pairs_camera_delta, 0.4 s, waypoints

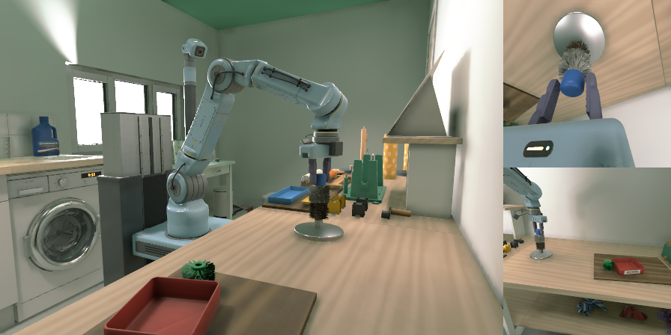R 193 25 805, 0 99 11, 79 -7 61, 42. Camera 1091, 0 -99 -12

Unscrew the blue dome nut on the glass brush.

position x=+4 y=+2 z=-17 rotation rx=-0.1 ry=+51.0 rz=+5.7
